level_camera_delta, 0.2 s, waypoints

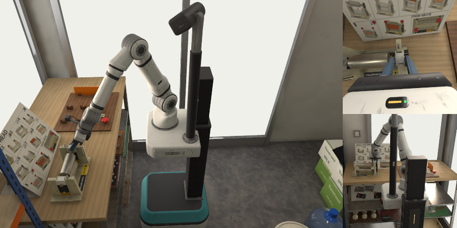R -487 957 952, -57 82 -3, -6 0 100, 33. Base. Camera 1099, 0 62 78, 100 -1 0

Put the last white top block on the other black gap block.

R500495500 B500500500
